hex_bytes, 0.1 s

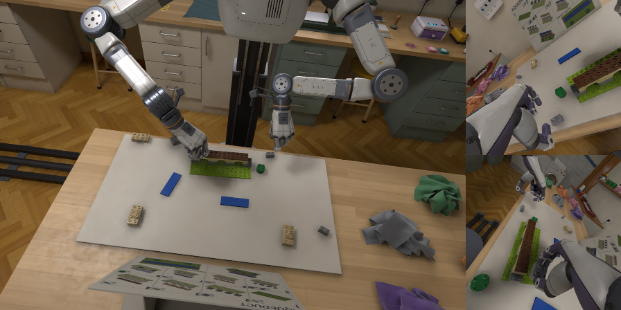R -65 749 609, 0 100 0, 94 0 -33, 26, tips 16 24 124, 24 64 126, 6 66 125, -10 43 56, -22 42 51. L 218 767 680, 0 100 0, -10 0 99, 25, tips 16 -19 106, 16 -74 107, 7 -44 74, -10 -40 67, -22 -39 59. Base. Camera 851, 7 78 63, 100 -9 0

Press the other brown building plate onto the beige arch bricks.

8958BC7FE8027F6727E27800800800800800800800800800800800800800800800800800800800800800BD0800800800800800800800800800800800800800800800800800800
